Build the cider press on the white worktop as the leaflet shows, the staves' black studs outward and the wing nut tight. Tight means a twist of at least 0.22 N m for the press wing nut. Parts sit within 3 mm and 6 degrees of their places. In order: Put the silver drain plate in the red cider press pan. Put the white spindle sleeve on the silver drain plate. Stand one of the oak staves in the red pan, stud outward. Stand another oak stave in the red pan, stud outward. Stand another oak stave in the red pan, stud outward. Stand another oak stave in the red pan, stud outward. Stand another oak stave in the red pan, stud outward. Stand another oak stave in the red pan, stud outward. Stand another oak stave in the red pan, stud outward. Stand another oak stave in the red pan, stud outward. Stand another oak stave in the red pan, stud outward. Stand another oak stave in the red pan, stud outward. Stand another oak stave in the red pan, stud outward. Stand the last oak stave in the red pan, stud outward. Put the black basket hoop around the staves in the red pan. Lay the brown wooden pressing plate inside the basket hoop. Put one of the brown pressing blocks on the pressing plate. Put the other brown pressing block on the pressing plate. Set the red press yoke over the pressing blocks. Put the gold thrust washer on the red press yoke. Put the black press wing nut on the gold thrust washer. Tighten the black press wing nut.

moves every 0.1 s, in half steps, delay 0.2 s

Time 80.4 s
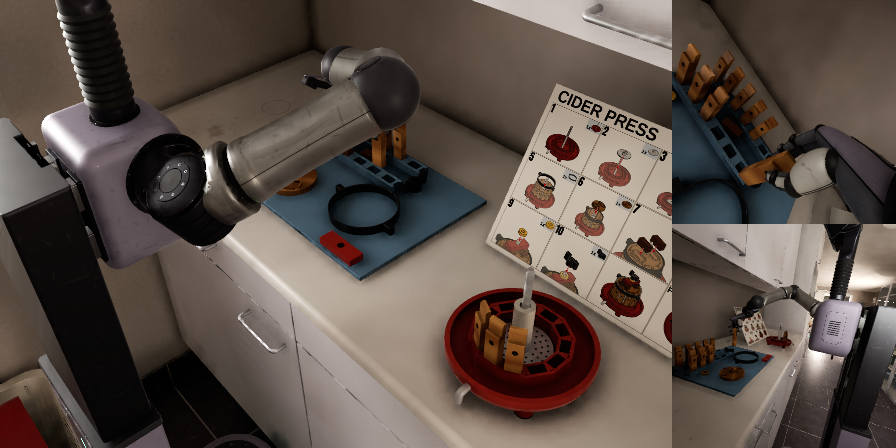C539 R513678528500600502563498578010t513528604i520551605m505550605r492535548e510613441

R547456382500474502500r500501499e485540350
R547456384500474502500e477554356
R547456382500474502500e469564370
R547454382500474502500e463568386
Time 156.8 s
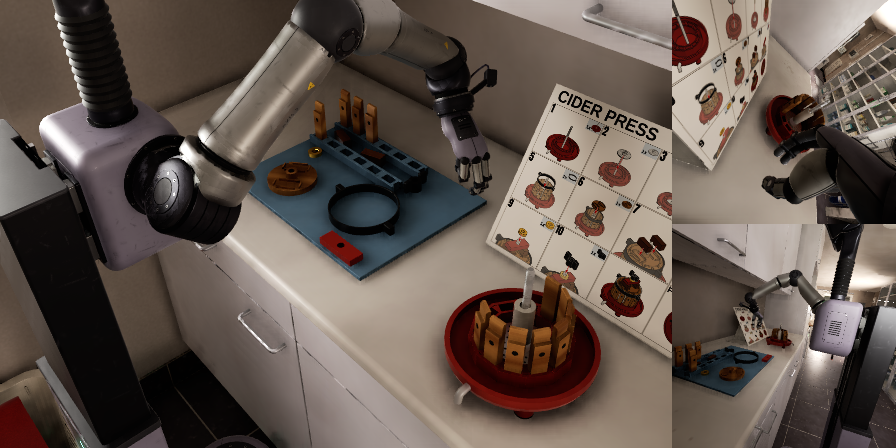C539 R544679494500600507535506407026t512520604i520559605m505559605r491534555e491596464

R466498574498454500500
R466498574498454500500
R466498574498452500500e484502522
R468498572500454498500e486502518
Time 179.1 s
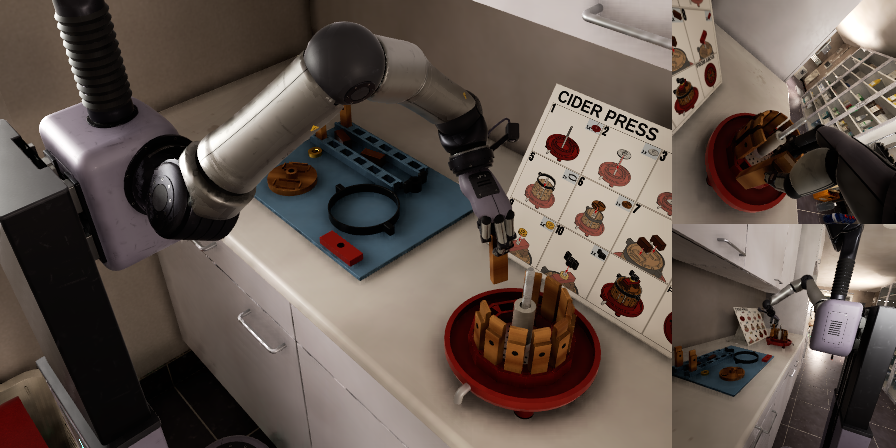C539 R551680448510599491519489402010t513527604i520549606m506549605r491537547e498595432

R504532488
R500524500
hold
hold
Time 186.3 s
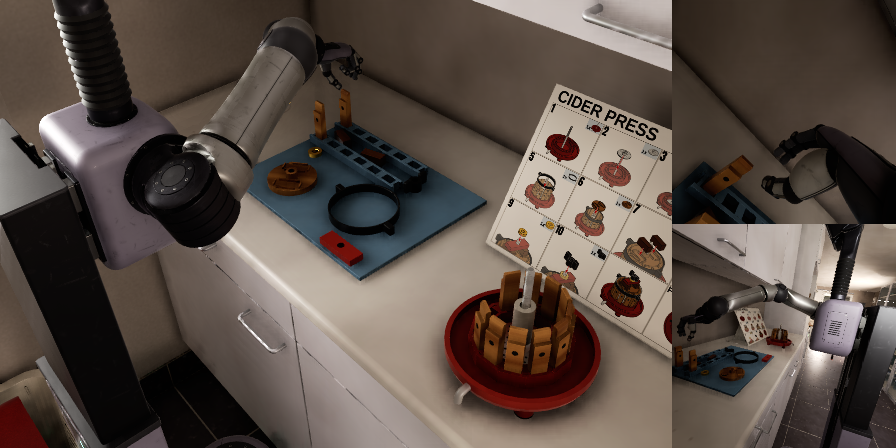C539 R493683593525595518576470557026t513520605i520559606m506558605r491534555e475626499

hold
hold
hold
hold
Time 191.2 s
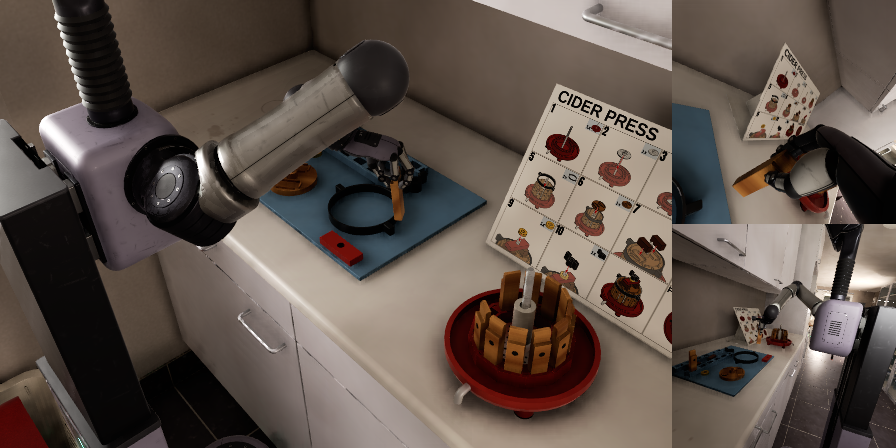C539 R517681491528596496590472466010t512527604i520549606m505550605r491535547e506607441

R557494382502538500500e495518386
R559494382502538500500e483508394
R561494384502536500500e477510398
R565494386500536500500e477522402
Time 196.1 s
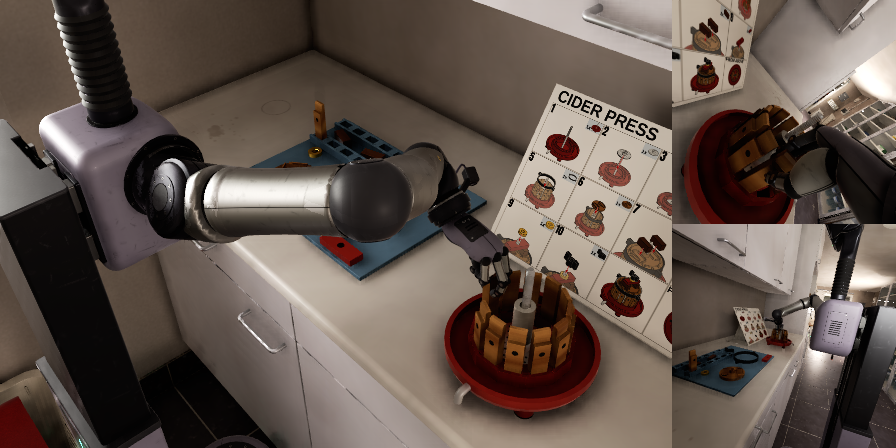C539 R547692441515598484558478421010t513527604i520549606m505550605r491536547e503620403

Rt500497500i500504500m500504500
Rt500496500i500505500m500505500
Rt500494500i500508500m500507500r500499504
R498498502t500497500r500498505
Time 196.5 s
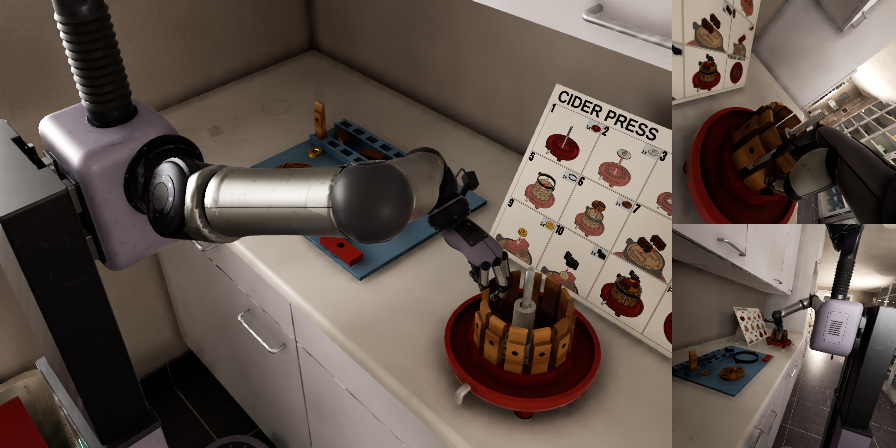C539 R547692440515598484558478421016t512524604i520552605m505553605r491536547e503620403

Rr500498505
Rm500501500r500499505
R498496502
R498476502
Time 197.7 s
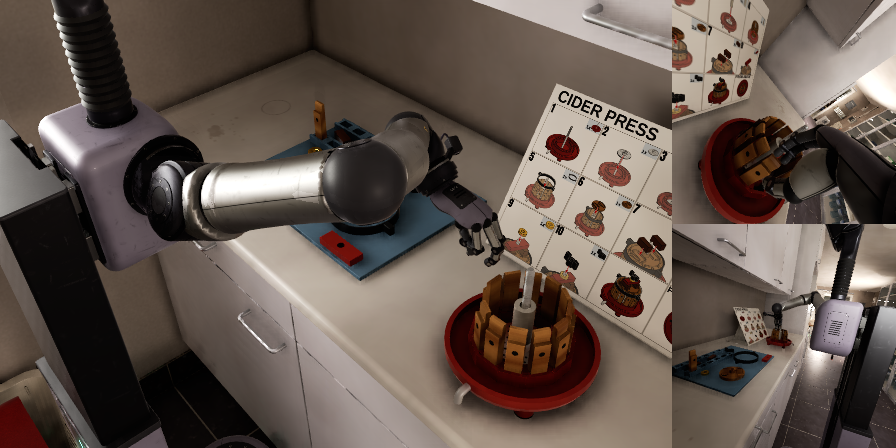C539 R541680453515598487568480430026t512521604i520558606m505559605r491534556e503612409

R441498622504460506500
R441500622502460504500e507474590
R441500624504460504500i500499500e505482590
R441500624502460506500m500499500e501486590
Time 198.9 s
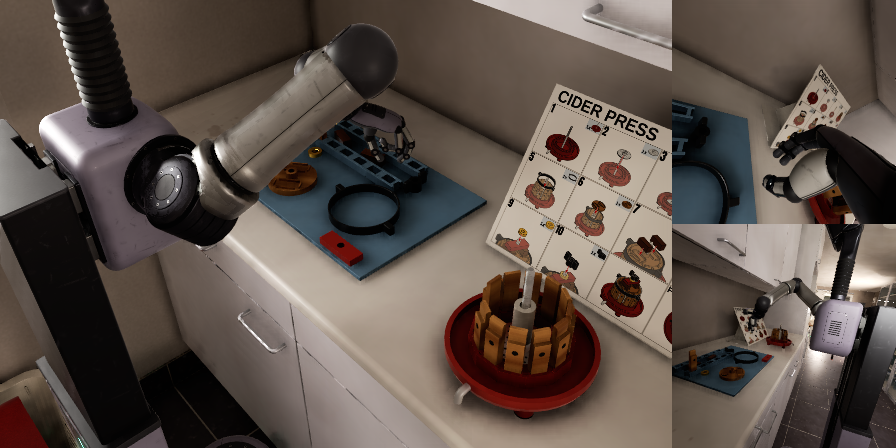C539 R511679518510599500599490492022t512522604i520556606m505557605r491534556e501604456

R443498624500460506500e474518576
R443500622500460506500e470522576
R443498622500460504500e468526574
R443498622500460504500e464532574
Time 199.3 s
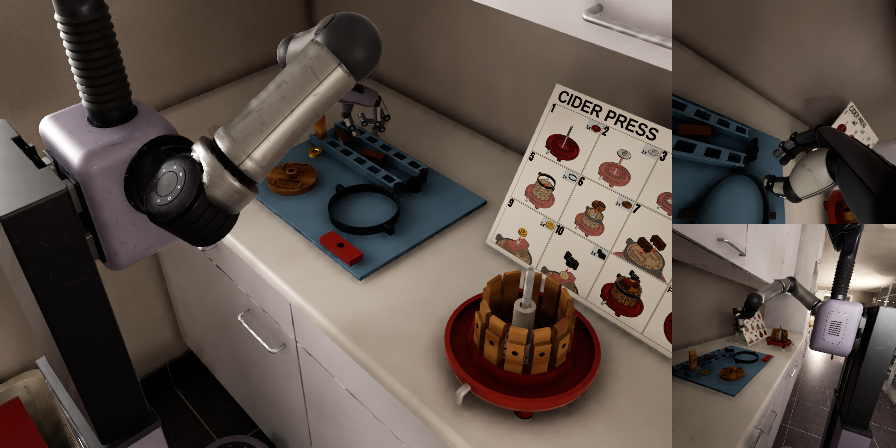C539 R501679540506600501598494517022t512522604i520556606m505557605r491534556e496607471

R443498622500460504500e460536574
R443502624500460504500e454544574
R445508622498462504500e450552572
R447518616498464504500
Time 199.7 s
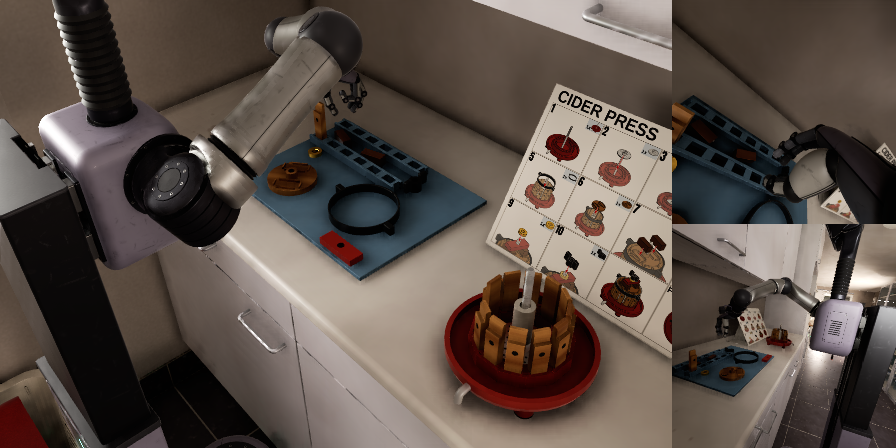C539 R491679561503600501592497540022t512522604i520556606m505557605r491534556e489613484

R453526602500466502500
R466536574500474502500
R480538546502484500500
R494528520
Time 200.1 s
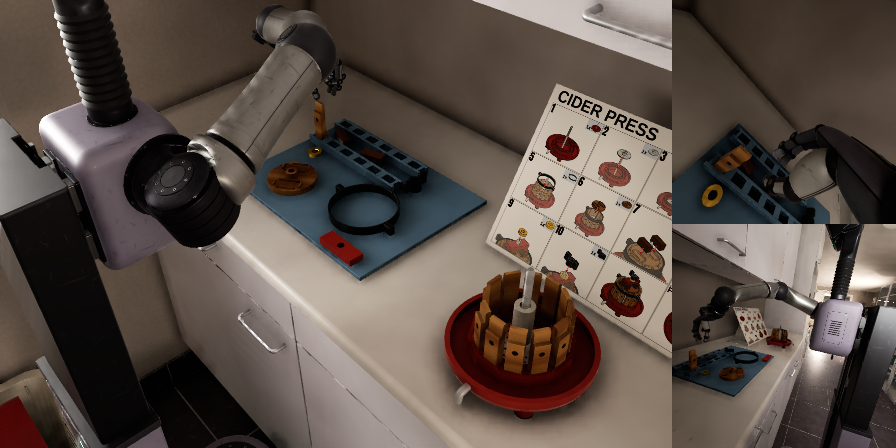C539 R481683581500600499581500559022t512522604i520556606m505557605r491534556e479623496

hold
R502502500
R500500498500500500500
hold
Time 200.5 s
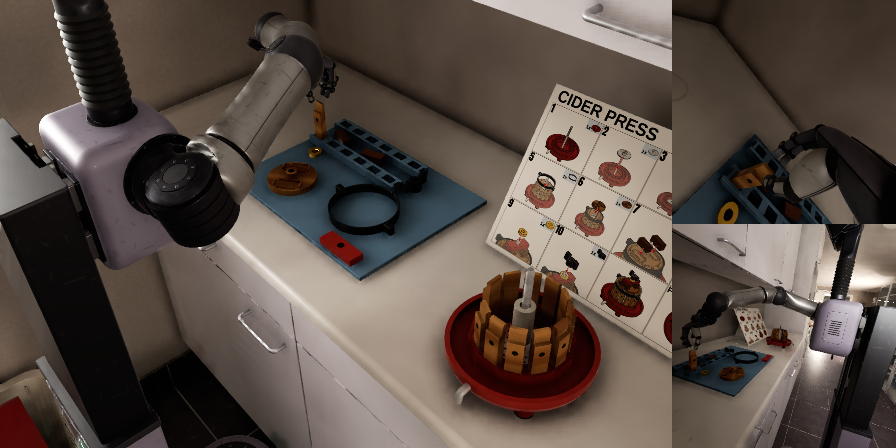C539 R480687585500600500578500563022t512522604i520556606m505557605r491534556e477626497

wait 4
R500498496
hold
hold
hold
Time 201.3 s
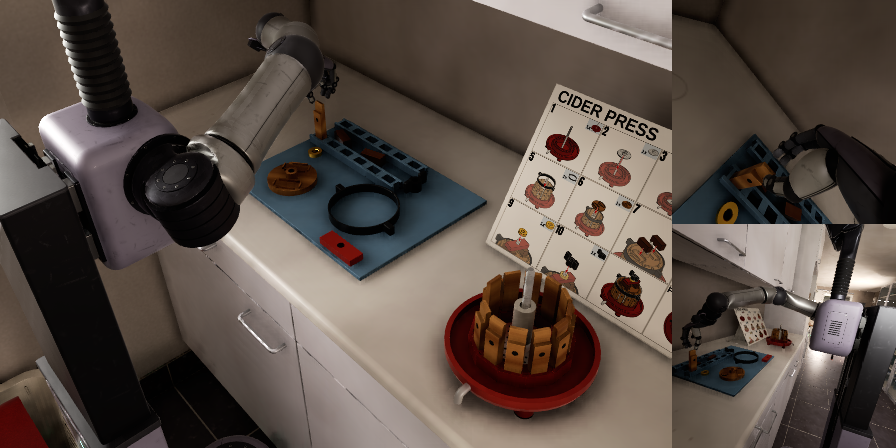C539 R480687585500600500578500563022t512522604i520556606m505557605r491534556e478626497

R498498500
hold
R498506500
R498518500
R498528500500502498500t500504500i500494500m500495500
R498532500
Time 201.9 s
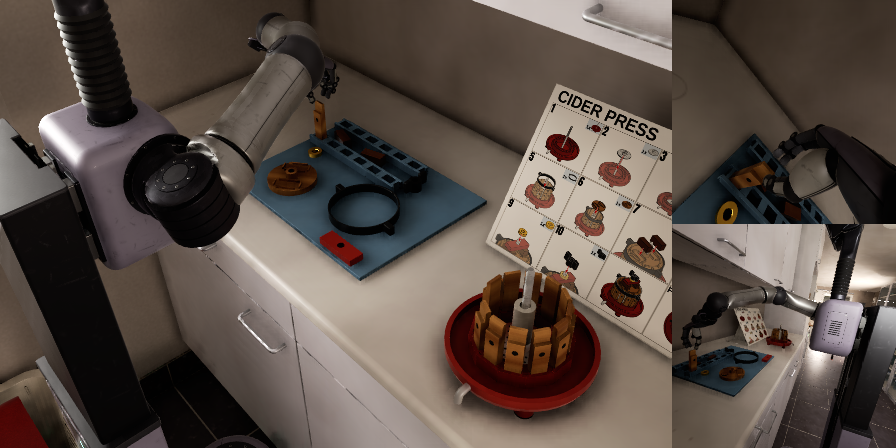C539 R480688585500600500578500563022t512522604i520556606m505557605r491534556e478627497

R498526498t500504500i500494500m500495500
Rt500504500i500494500m500495500
R496506498t500504500i500494500m500495500
Rt500504500i500494500m500495500
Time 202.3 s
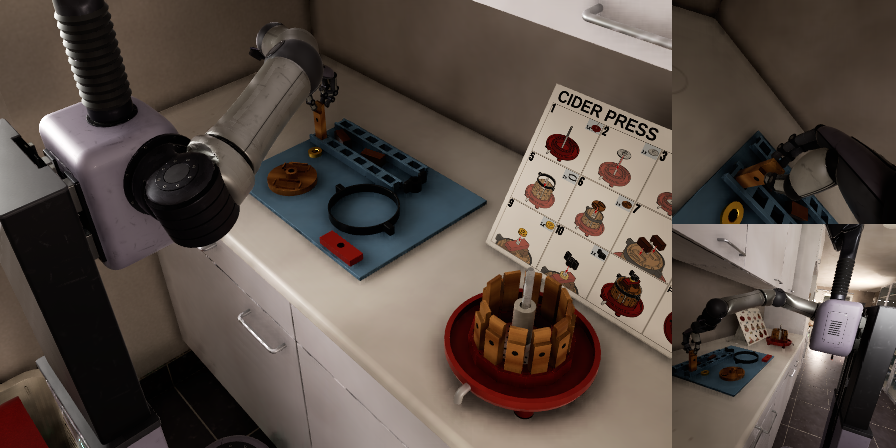C539 R480693585501600500578500562013t513526604i520550606m505552605r491534556e477629498

Rt500504500i500494499m500495500
Rt500499500i499498499m500495500
Rt500504499i499497499m500499499
Rt501509497i498496498m500498498r500500498
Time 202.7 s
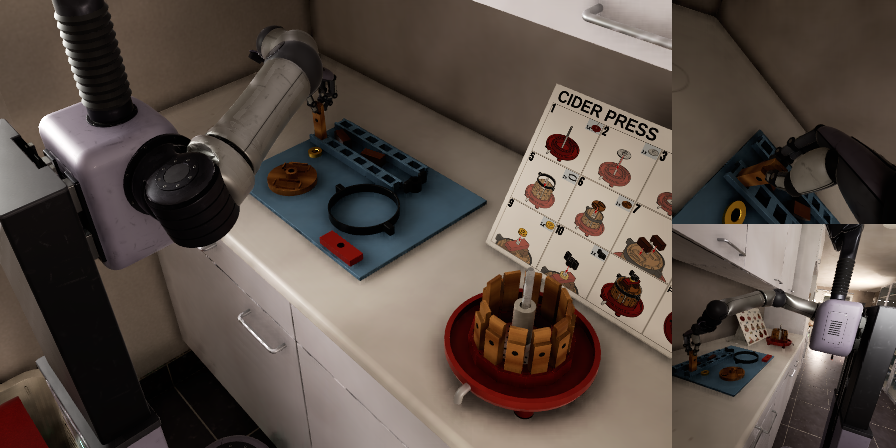C539 R480694585501600500578500562006t512528605i521545606m505547606r491534556e477629498

Rt502515495i499494498m499498497
Rt502513496m499496498r500500497
R500486498e506500498
R500466498i498493498m500495498r500500498
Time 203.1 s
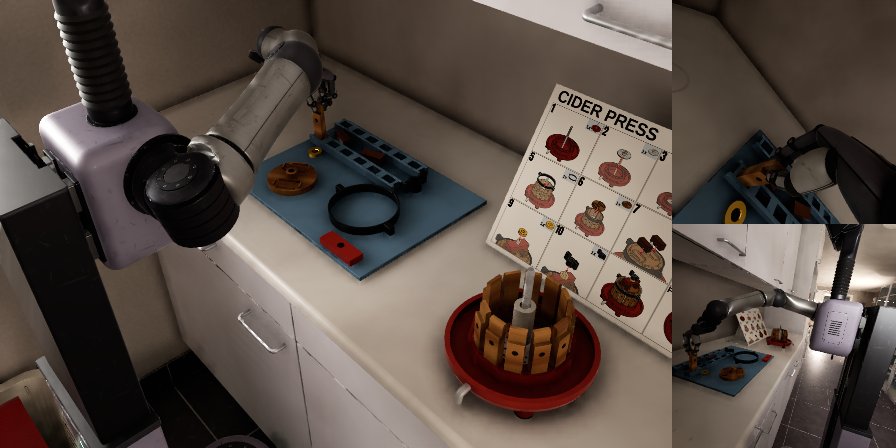C539 R480694585501600500578500562004t512529604i520545606m505547605r491534554e477629498

R504450488500504500500r500500498
R512444468502508500500
R524446438502514500500i498493497r500500498
R537454410500518500500e558438436
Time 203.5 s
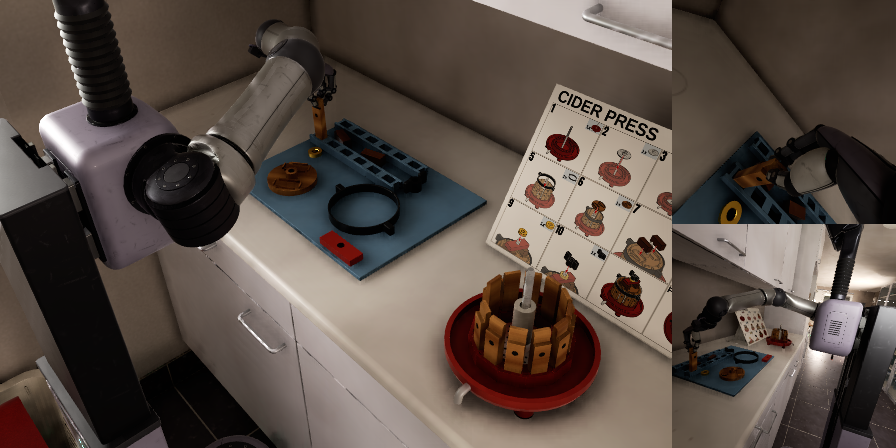C539 R480688584501600500579500561004t512530604i520545606m505547605r491534552e479625496

R545462390500522500500r500501498e564440424
R547468382500524502500e563444416
R547470378500526502500e557448412
R549474378498526502500r500501498e551454408
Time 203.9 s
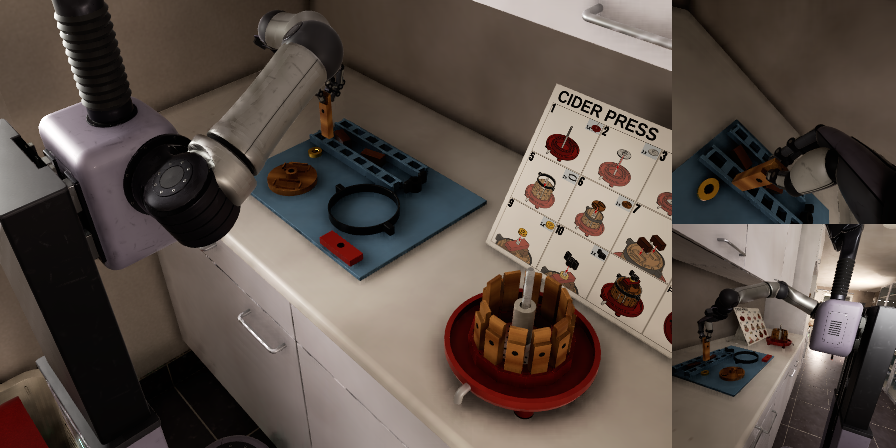C539 R487681569501600501585499552004t512530604i520544606m505547605r491535549e490614484

R549474376498526500500e545460406
R549474378498526500500e539464402
R549474378498526500500e535470398
R549476378498526500500e531476394
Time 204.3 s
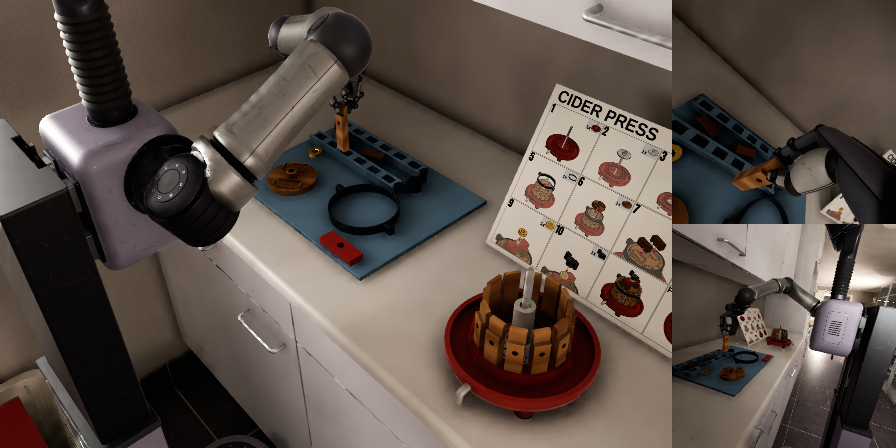C539 R496676547500600501592499538004t512530604i520545606m505547605r491536548e498606467

R549476378500526502500e525482390
R549476376500526502500e521488386
R549474378500526500500e515494384
R549474378498526500500e509502382
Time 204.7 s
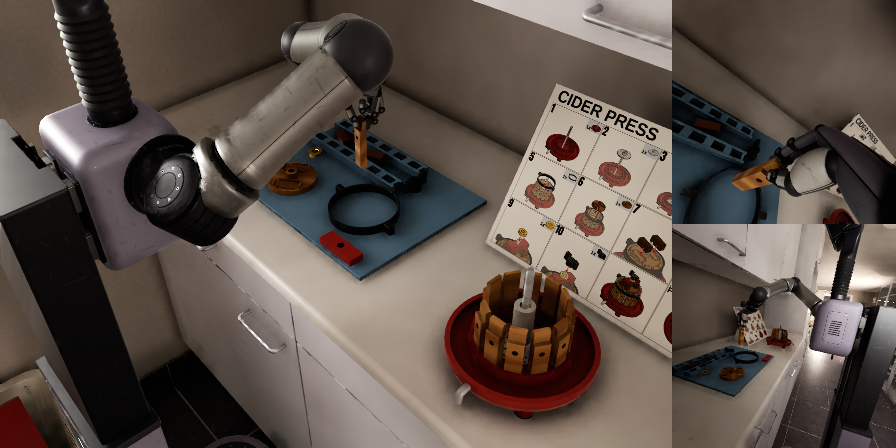C539 R505672526500600502597500524004t512530604i520544606m505547605r491536547e503603448

R547476378498526500500e505512380
R547476380498526500500e501522378
R549474380498526500500
R549474380498526500500
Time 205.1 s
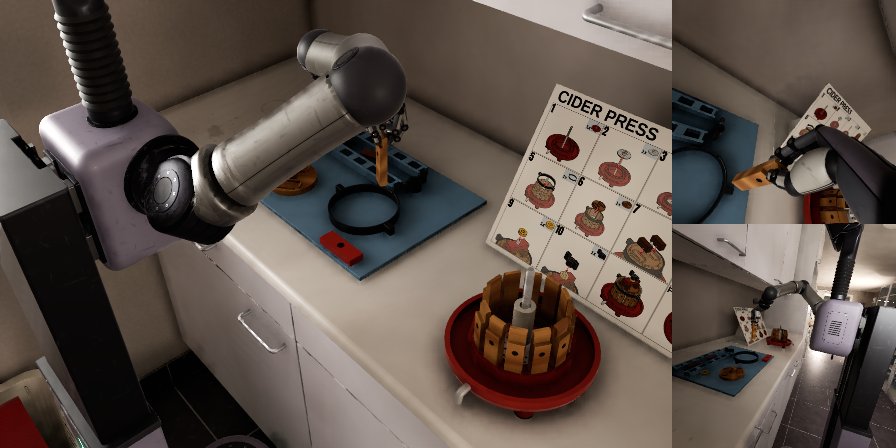C539 R513667504500600502600500508004t512530604i520544606m505547605r491536547e504604426

R549474378500526500500
R549476378500526500500
R549474378500526500500
R549476380498526500500e479598408
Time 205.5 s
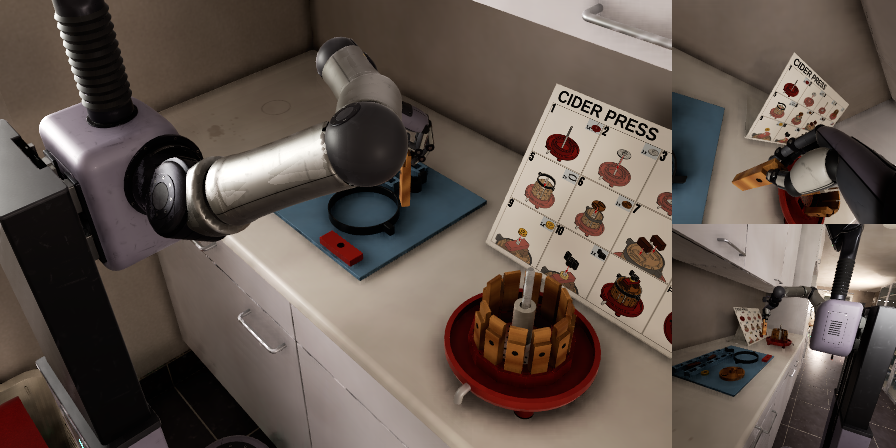C539 R522663483500600503600500493004t512530604i520544606m505547605r491536547e501613405

R549476382498526500500e480616422
R549476380498526500500
R551478378498526500500
R549478378498526500500
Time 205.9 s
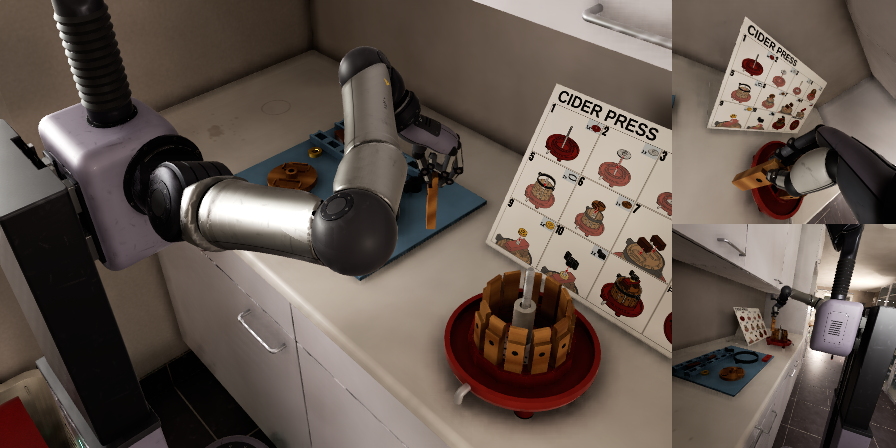C539 R531658462500600504597500478004t512530604i520544606m505547605r491536547e497631390

R545488390498524500500e470568466
R539506406498520500500
R528538428498516500500
R518570454498512500500
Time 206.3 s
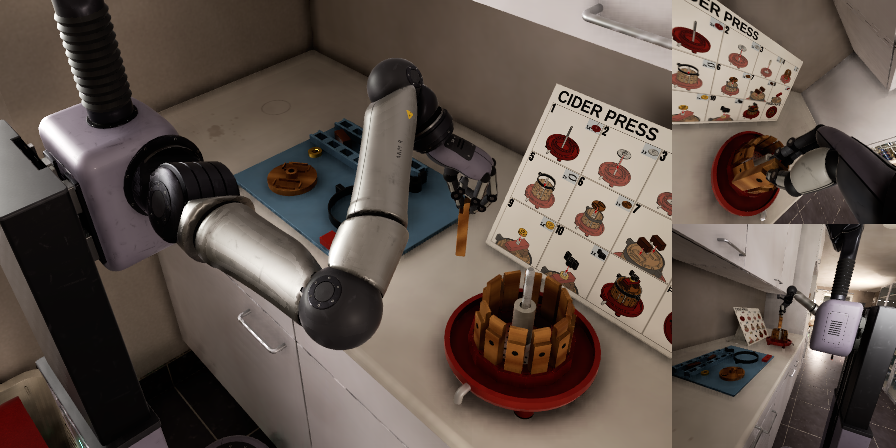C539 R539655441501600504593501464004t512530604i520544606m505547605r491536547e491645384

R508594476
R504600490
R500590496
R500572500
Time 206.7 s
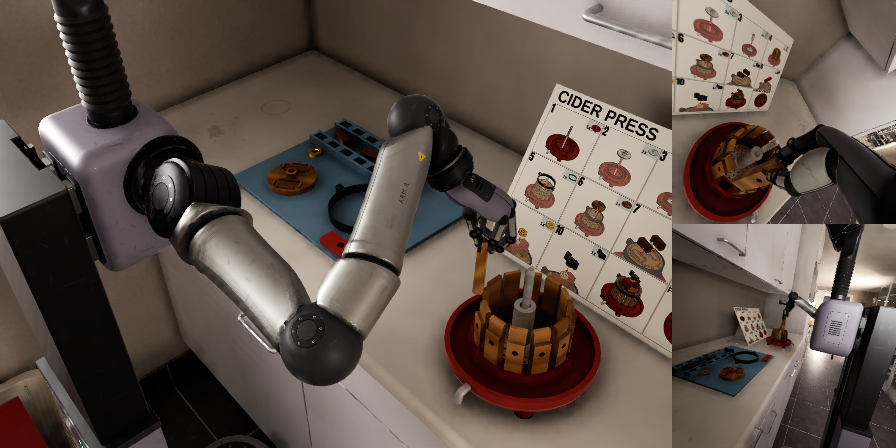C539 R542668433501600503591501458004t512529604i520544606m505547605r491536547e485654380

R498550500
R498526502
hold
hold
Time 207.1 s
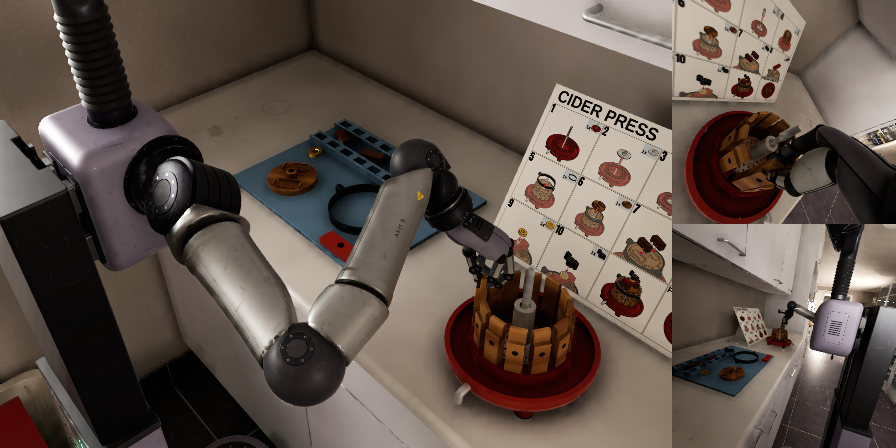C539 R543680432501600503591500458004t512529604i520544606m505547605r491536547e482657379

hold
hold
hold
R500498504
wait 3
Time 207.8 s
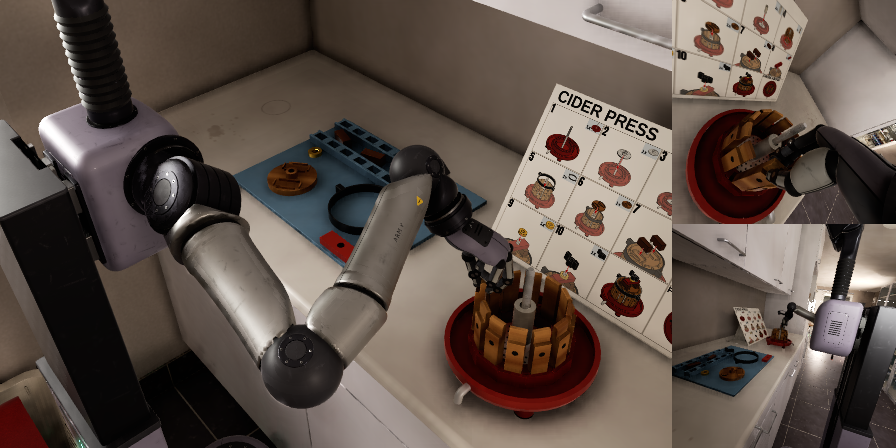C539 R543681433501600503591500458004t512529604i520544606m505547605r491536547e482657379

R498500502502506496500
R498502502504510494500
R496504502
R498504502502504496500
R498506502500502498500
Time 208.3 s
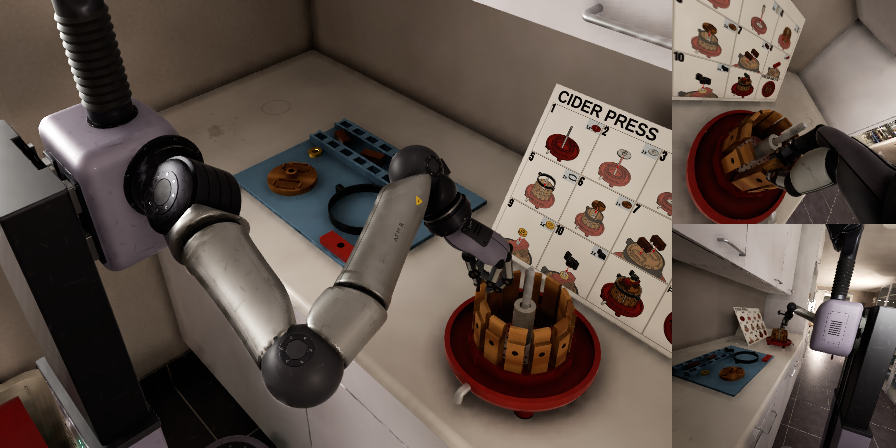C539 R543681433503600504589499454004t512529604i520544606m505547605r491536547e482657379

R500506500
hold
R500502500
R498502500
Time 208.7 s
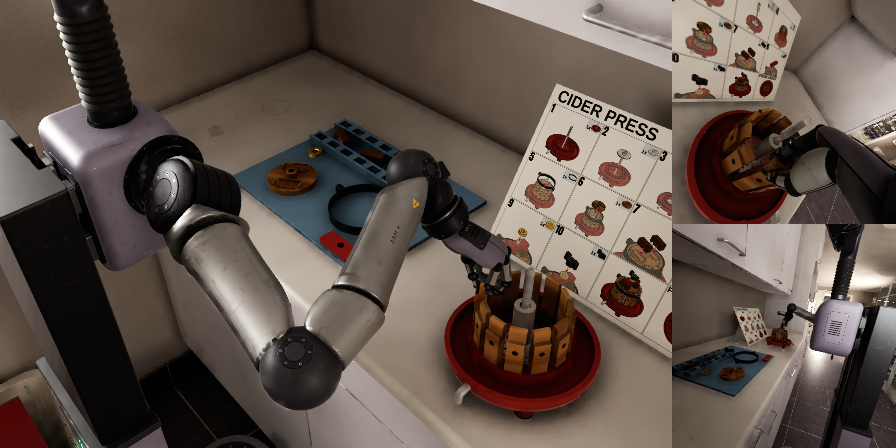C539 R543682433504600505588498453004t512529604i520544606m505547605r491536547e482658378

hold
R500504504496500502500
R500504508494500502500
R502504508494500502500
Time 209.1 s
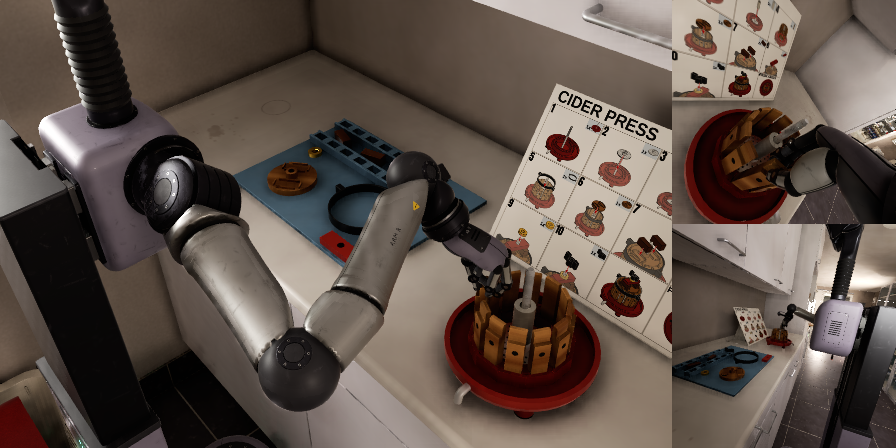C539 R543683432504600505588498453004t512529604i520544606m505547605r491536547e481658378

hold
hold
hold
R498508504498500502500
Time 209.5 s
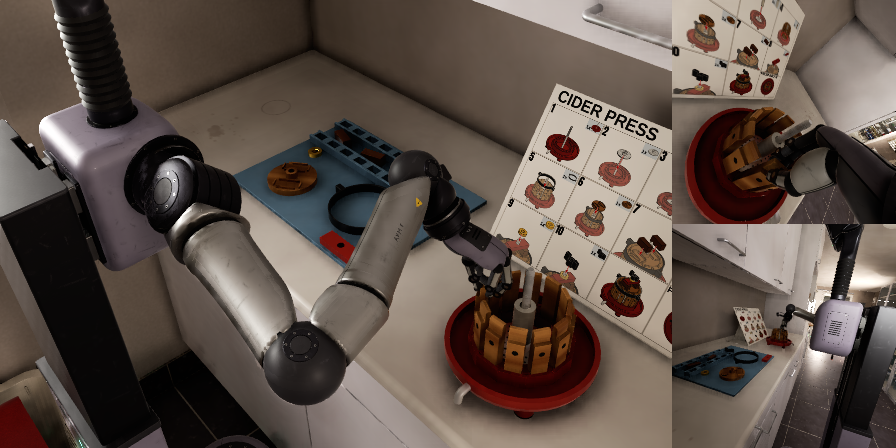C539 R543684433503600502588498453004t512529604i520544606m505547605r491536547e483656379

R500518506494500502500
R500524506
R500524506t502509497i499495498m500496498
R498518504t501503499i500498499m500499499
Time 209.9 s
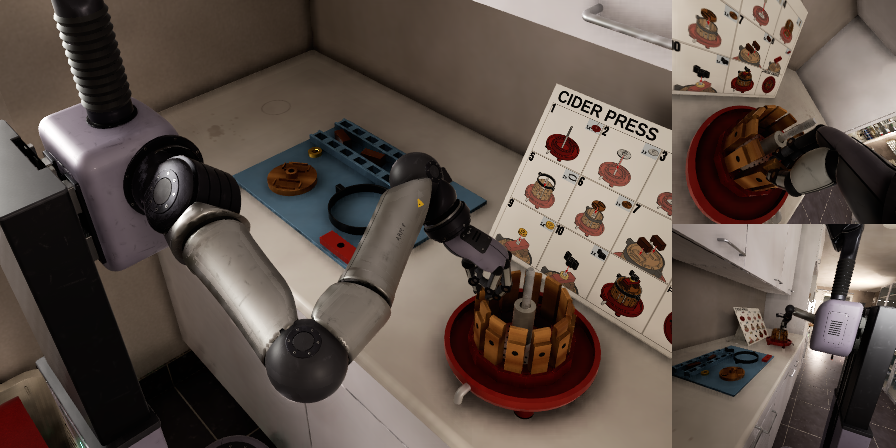C539 R543686433502600499588498453004t512529604i520544606m505547605r491536547e484655379

R498510502t500499500i500501500m500501500
Rt500498500i500502500m500502500
Rt500497500i499504500m500504500
R500500502t500496500i500504500m500505500
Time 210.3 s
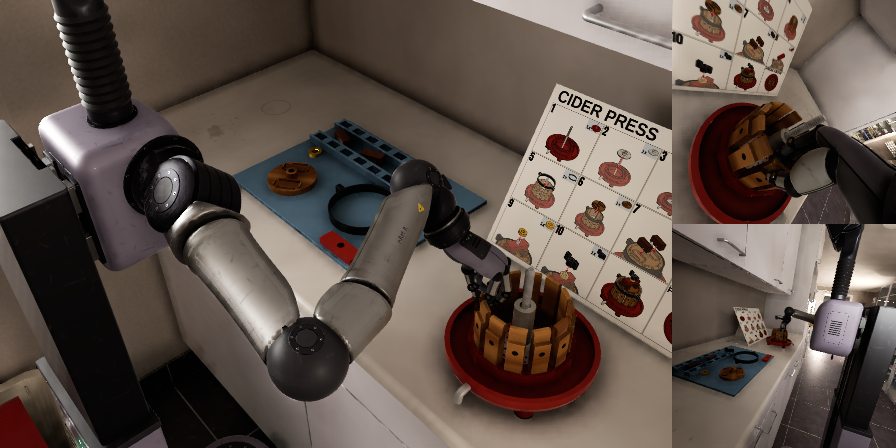C539 R543689434502600499588498453007t512528604i521546606m506548605r491536547e484655379

Rt500492500i499511500m500507500r500499504
Rt500491500i500509500m500506500
Rt501492500r500499504
Rt500499500r500499504
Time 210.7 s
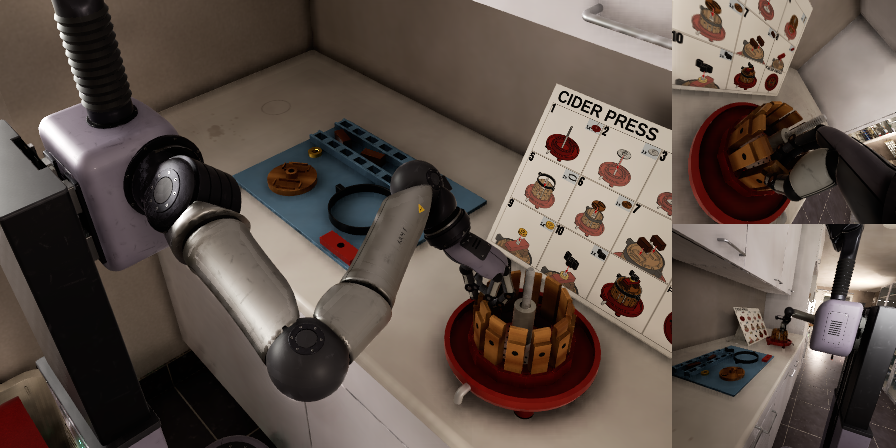C539 R543689434502600499588498453021t512521604i520555606m506555605r491535550e484655379

Rt500503500r500499504
R498482502
R498464502t500502500m500501500
R492454514
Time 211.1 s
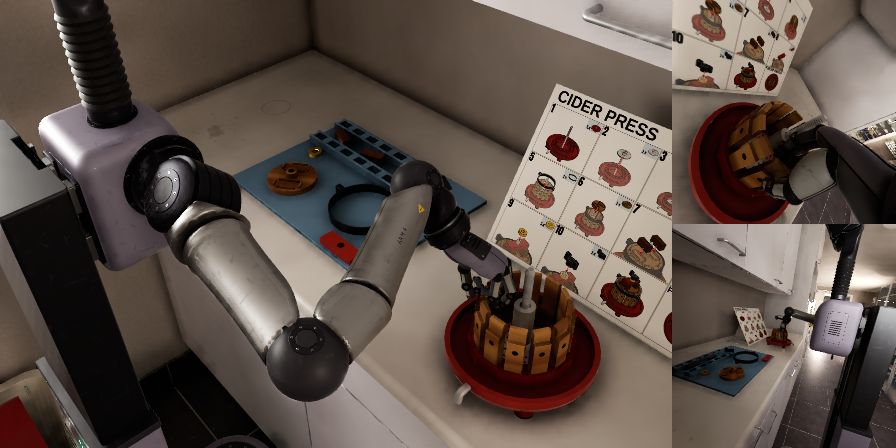C539 R543688434502600499588498453024t512521604i520557606m506557605r491534554e484655379

R484460532500504500500t500499500i500502500m500502500
R470476560498506498500
R457490584498510498500t500498500i500502500m500502500
R447506600498510498500t500498500
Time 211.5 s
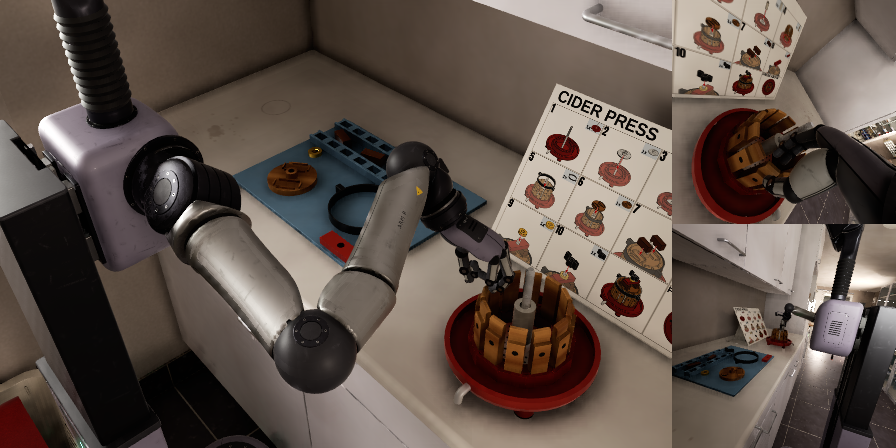C539 R541682438503600499588497452025t512521604i520558606m506558605r491534555e488651382

R441514608498512498500t500498500i500502500m500502500
R439520612498512496500t500498500m500502500
R437522614498514496500t500498500i500502500
R437522614498514496500t500497500i500502500m500502500
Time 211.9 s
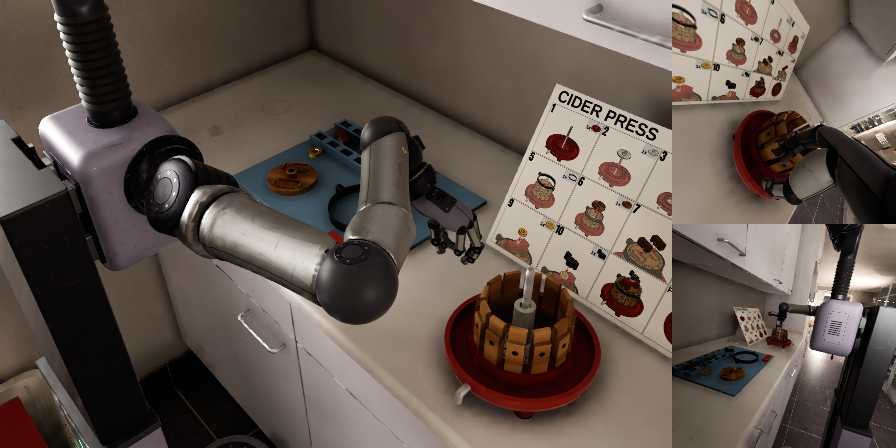C539 R531683456505600497584495446029t512519604i520560606m506560605r491534555e502632396

R437522616498514498500e541422668
R437522616498512498500t500497500i500502500m500502500e521430674
R437520616498512498500e505448672
R437520614498512496500e491468666
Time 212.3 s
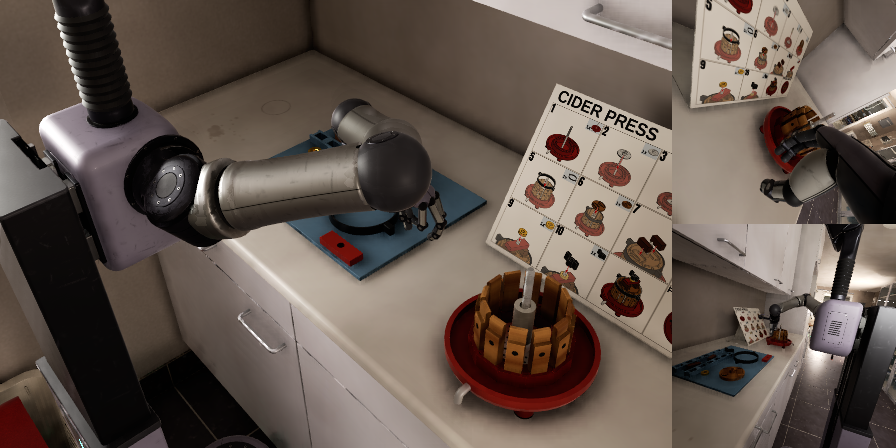C539 R521688476506600495579492439034t512516604i520562606m506562605r491534555e510617425

R437520614498512496500e475480660
R437522614498512498500e457482656
R437522614498512498500e443488650
R435522614498512498500e433496640
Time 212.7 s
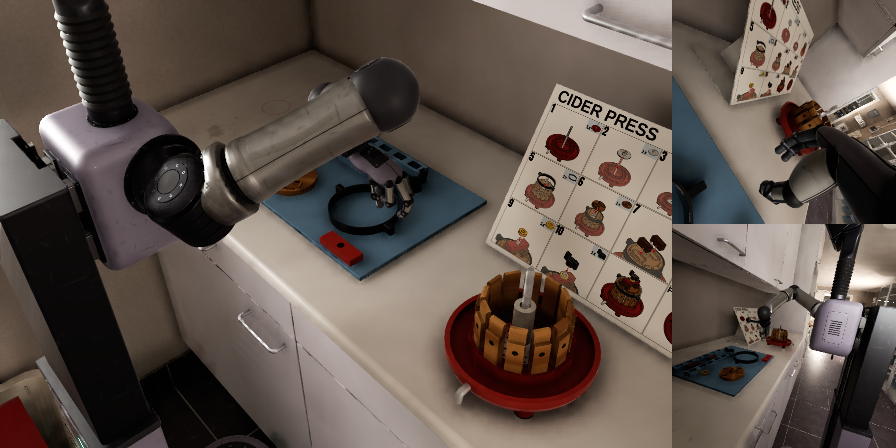C539 R510692496508599492574489433036t512515604i520563606m506563605r491534555e507612454

R435520612498512498500e429510630
R437522612498512498500e415516623
R437524612498512496500e407526613
R441528608500512496500
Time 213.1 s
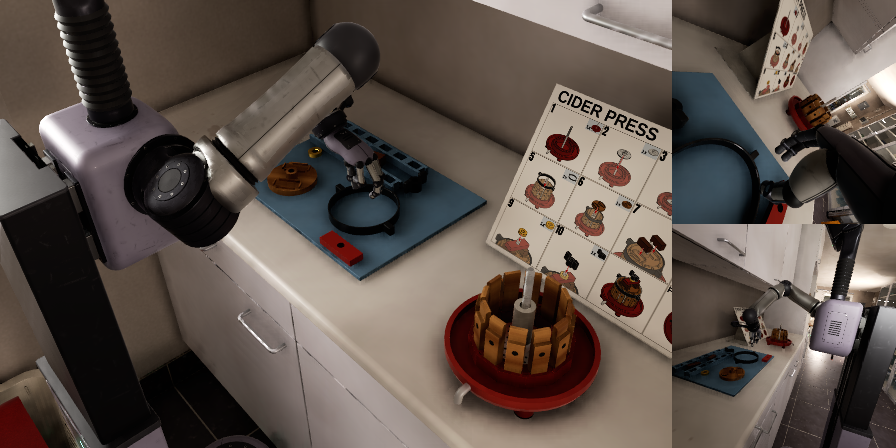C539 R499696516508599489568487428036t512515604i520563606m506563605r491534555e494613479

R445530598500510496500
R460534572500508498500
R474538546e474562538
R488530520
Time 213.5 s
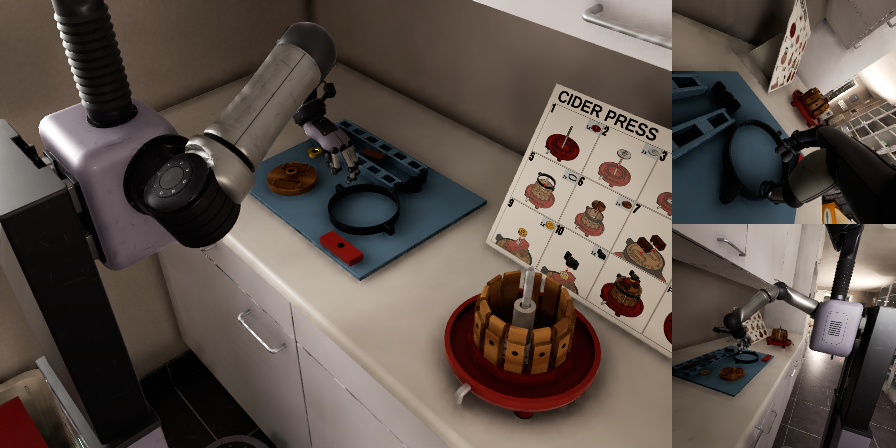C539 R490701534510599488563484424036t512515604i520563606m506563605r491534555e480622495

hold
R498504500
hold
hold
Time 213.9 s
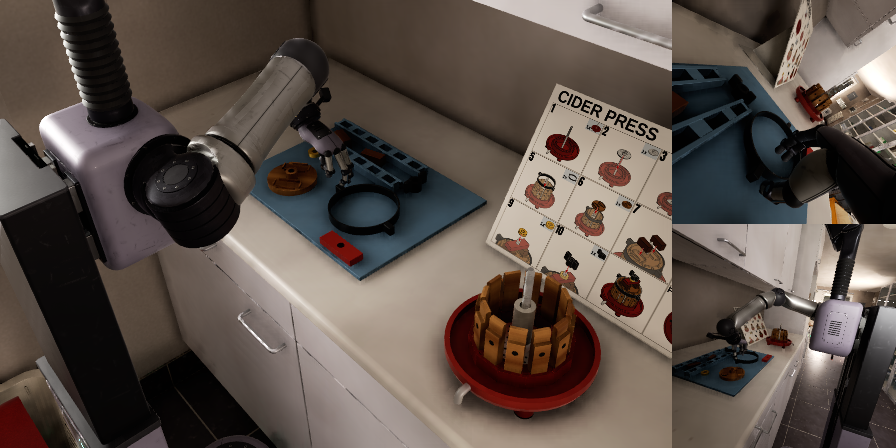C539 R488705536510599488562484423036t512515604i520563606m506563605r491534555e479628497

hold
hold
R500500498
hold
hold
R500498498
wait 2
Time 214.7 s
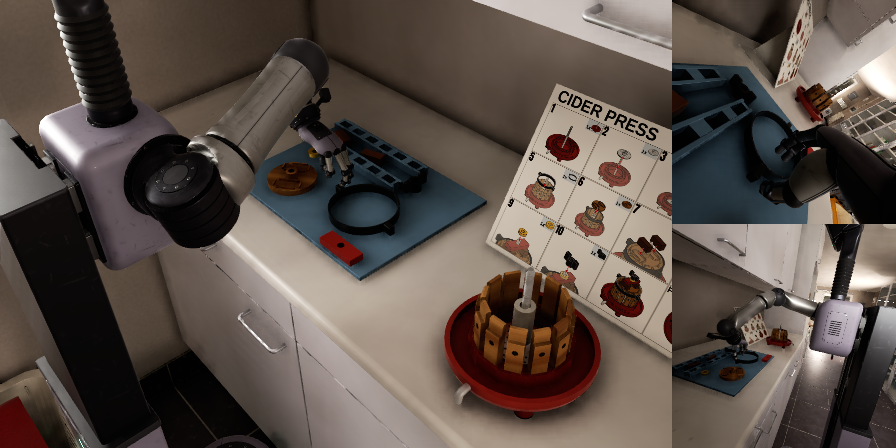C539 R489705536510599488562484423036t512515604i520563606m506563605r491534555e479628497

R502512502500508500500
R506526504500514500500t501505500i500495500m500496500
R506540504500514500500i500494500m500495500
R504544502500508500500t500505500i500494500
R500532500500504500500t500504500i499493499m500495500
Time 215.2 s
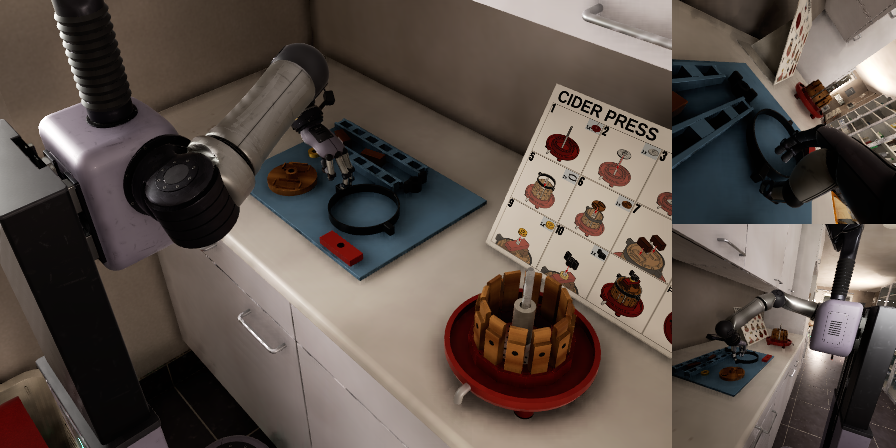C539 R490709537509599487557484420030t513518604i520560606m506560605r491534555e479632498

Rt500504500i499493499m500495500
Rt500504500i500494500
Rt500501500i500501500m500495500
Ri500499500m499500500
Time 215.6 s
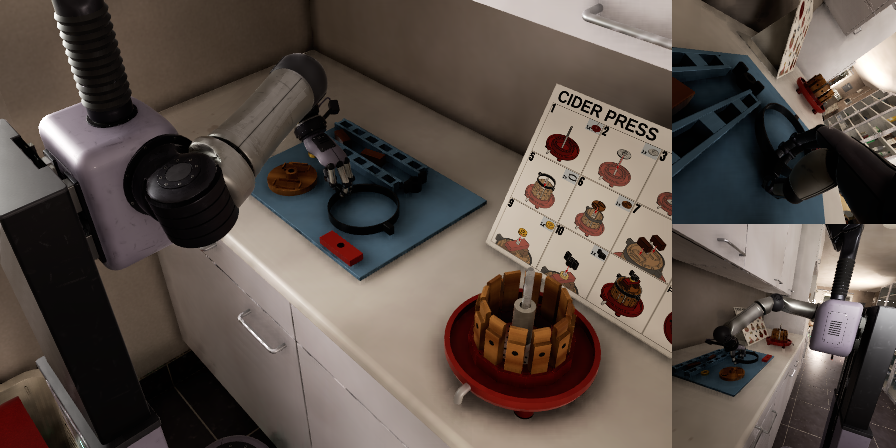C539 R490713537509599487556485419021t513521605i520554606m506554606r491534555e478635499

Rt501509498i499495498m499496498
Rt502518495i499490497m499493497r500500498
Rt503525491i498487495m500489495
Ri498488496r500500498
Rt502523492i498487496r500500498
Rr500500498
Rm499489496r500500498
Rr500500498
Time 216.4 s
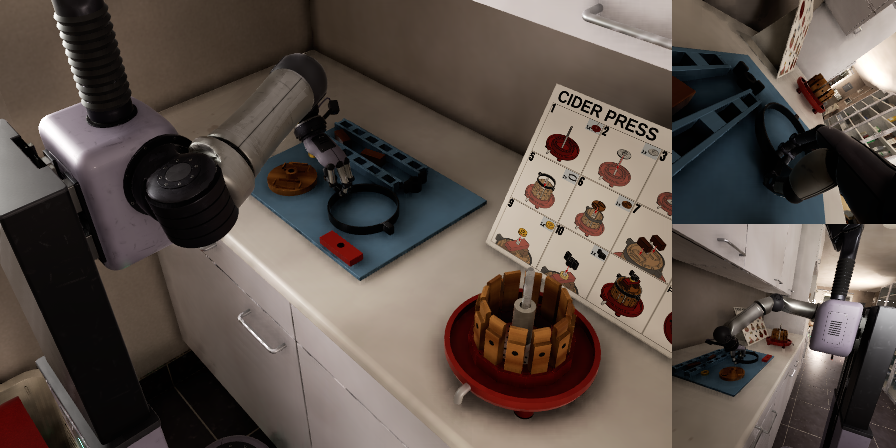C539 R490713537509599487556485419018t513523604i520553605m506553605r491534551e478635499

R500498498
R500484498r500501498
R500466498
R500450500e508472492
R500442498r500501498
R504438490
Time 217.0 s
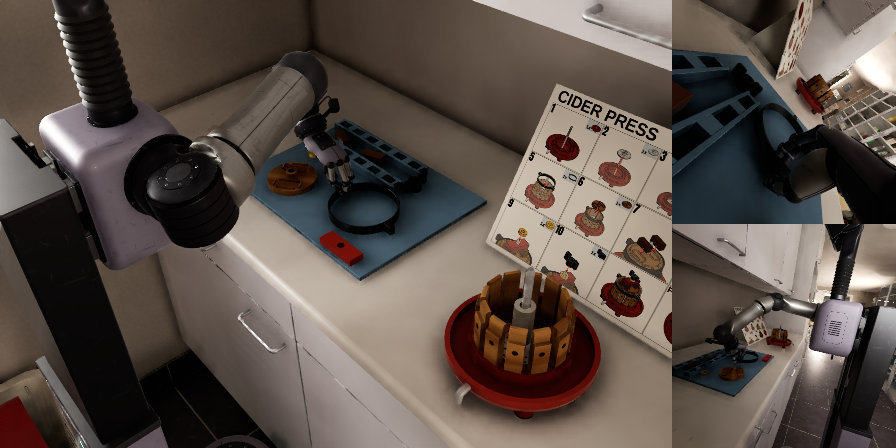C539 R490710537509599487556485419018t512523604i520553606m506554605r491535549e479631498

R512434476
R526434450500498500500
R540436424e534410440
R553440404502498502500e526394428
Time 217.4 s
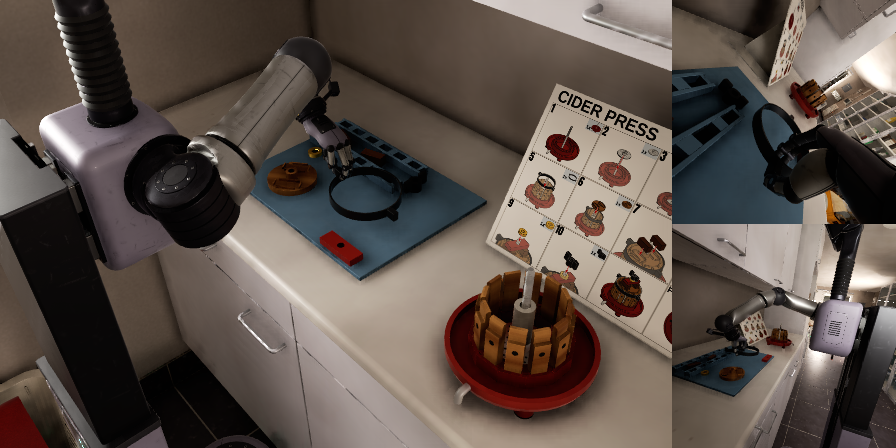C539 R491699535509599488556485419018t512523604i520553606m506554606r491536547e482622493

R559442394
R561442392
R561442392500498502500
R561442392e531440392
